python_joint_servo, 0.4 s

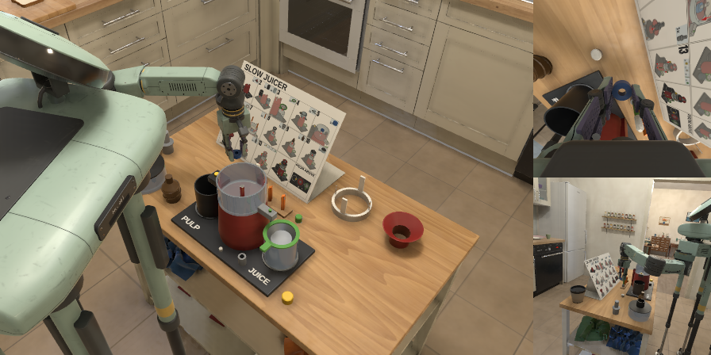R joints -37 96 82 119 81 94 58, 613 -165 131, 1 0 -100, 63 -77 1, 30. Torso joints 621. Base. Camera -441 -549 1100, 69 19 -70, 26 -97 -1
arm.servo_j([-0.648, 1.682, 1.424, 2.079, 1.407, 1.639, 1.009])
arm.gripper.move(0.030)
torso.move(0.621)
base.move(0.000, 0.000, 0.000)

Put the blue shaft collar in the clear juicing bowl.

arm.servo_j([-0.628, 1.809, 1.255, 2.073, 1.204, 1.722, 0.813])
arm.gripper.move(0.023)
